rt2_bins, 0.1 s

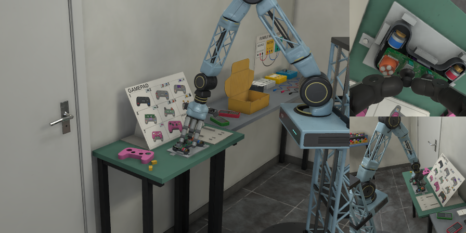R 587 -153 867, 24 -4 -97, 18 98 0, 10, tips 0 -19 158, 30 105 171, 0 15 160, -30 106 170. Camera 719 1862 1683, -3 -94 -34, -100 3 1

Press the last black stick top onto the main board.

0 128 128 127 128 128 128 255 128 128 128 128 128 128 128 128 128 128 128 128
